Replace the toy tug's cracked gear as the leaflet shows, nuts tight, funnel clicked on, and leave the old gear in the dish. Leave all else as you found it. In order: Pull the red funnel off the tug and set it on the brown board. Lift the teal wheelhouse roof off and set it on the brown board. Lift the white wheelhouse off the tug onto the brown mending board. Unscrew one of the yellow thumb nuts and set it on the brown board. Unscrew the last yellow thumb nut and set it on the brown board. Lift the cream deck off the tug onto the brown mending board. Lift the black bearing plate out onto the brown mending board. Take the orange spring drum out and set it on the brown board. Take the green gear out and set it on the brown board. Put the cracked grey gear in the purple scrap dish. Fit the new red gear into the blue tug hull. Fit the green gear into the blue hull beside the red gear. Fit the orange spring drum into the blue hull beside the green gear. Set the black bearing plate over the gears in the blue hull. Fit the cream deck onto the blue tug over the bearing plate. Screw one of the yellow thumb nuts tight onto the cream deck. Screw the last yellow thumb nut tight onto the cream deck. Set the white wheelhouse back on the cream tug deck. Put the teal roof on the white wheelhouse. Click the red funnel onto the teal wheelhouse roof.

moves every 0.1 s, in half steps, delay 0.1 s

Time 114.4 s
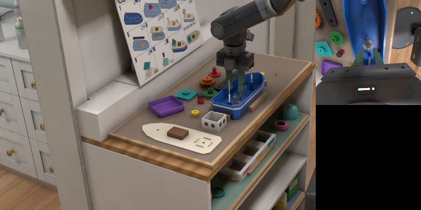C528 R548693636500600500582500443028e594578579

R501532498
R501540498
R500534500
R500520500
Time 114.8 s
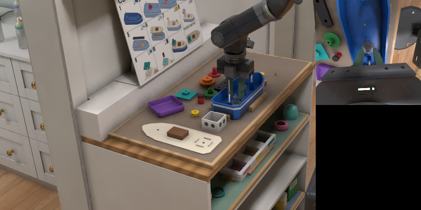C528 R548701637500600500582500443028e590580582

R501508498
hold
hold
R501498498500500500472
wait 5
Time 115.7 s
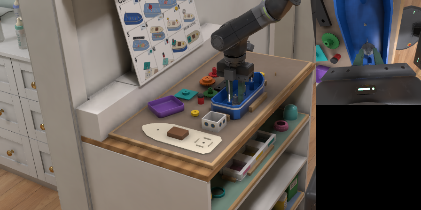C528 R548702637500600500582500443028e590581582

hold
hold
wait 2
R501494498
R501486498
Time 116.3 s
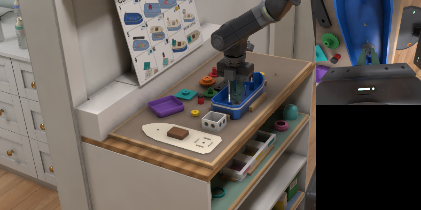C528 R548702636500600500582500443014e590581582

R501472498
R501462498
R500450500
R500440500
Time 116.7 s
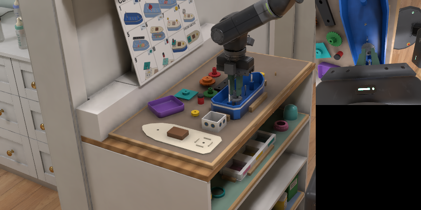C528 R548694637500600500582500443014e594579579

R497424500
R490410499
R470408501
R448420503
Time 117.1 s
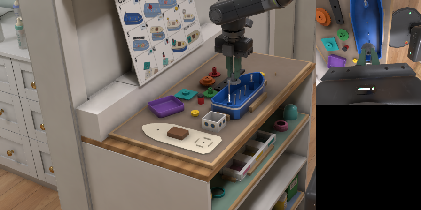C528 R545676637500600500582500443014e600576574

R422452504
R404488504
R398520505
R401540507
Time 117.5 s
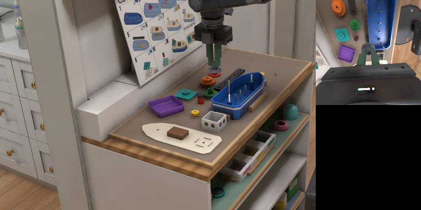C528 R527672638501600500582499443014e589580578

R404550507
R405554506
R408556506
R411556505
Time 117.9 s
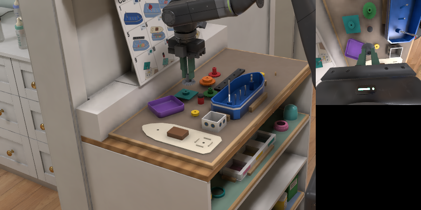C528 R506683639501600500582499443014e571589585

R420552505
R432546502
R456536502
R480524501
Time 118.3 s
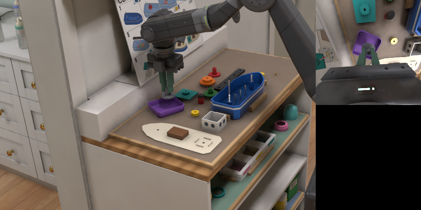C528 R492693640500600500582499443014e561596588

R496512499
hold
hold
hold
hold
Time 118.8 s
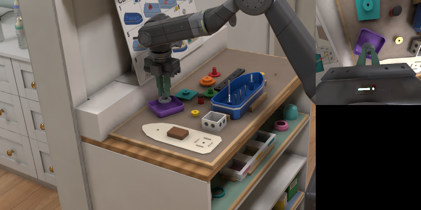C528 R491695640500600500582500443014e558599589

R503508500
R503520500
R501532498
R500536500
R501528498
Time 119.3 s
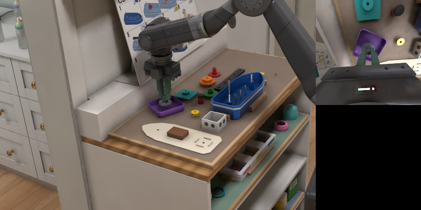C528 R491700640500600500582500443014e556601590

R501516498
hold
hold
hold
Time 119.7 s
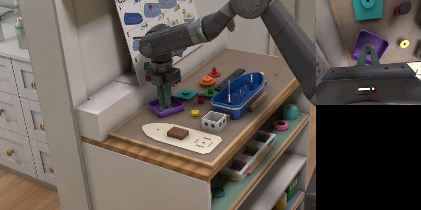C528 R491703640500600500582500443014e555601590

R503498500500500500514
hold
hold
hold
hold
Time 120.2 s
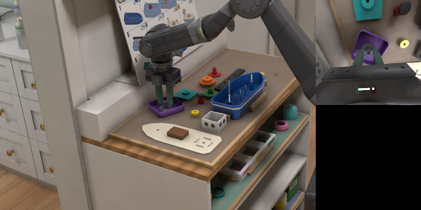C528 R491703640500600500582500443028e556601590

hold
R500486500
R502474501
R506470505
R512474513
